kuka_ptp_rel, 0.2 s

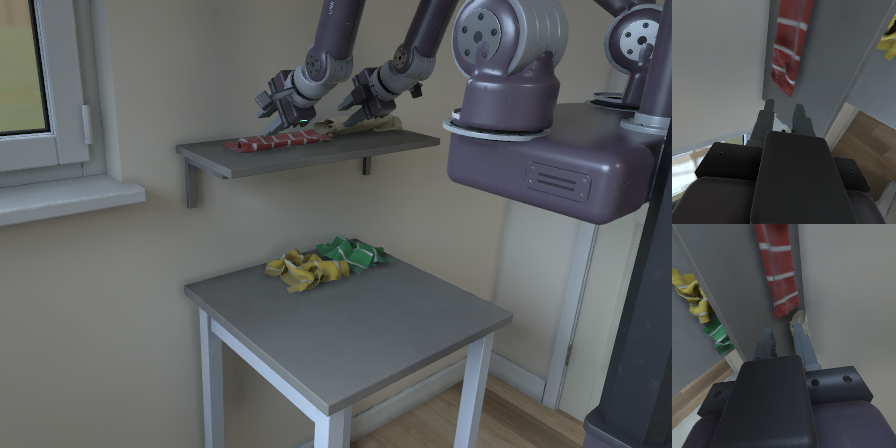R joints -23 41 14 106 33 -38 -103, 591 -47 1197, 82 -2 -58, 58 -1 82, 28. L joints -4 27 36 98 4 -35 -92, 595 161 1198, 82 -2 -58, -58 1 -82, 28. Torso joints 966. Base. Camera -332 803 1407, 70 -63 -35, -66 -75 5

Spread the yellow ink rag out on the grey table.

R: PTP_REL {A1 -0.10, A2 -1.48, A3 0.85, A4 1.67, A5 -0.99, A6 -0.24, A7 3.01}
L: PTP_REL {A1 0.07, A2 -1.54, A3 0.72, A4 1.90, A5 -0.89, A6 -0.57, A7 2.60}
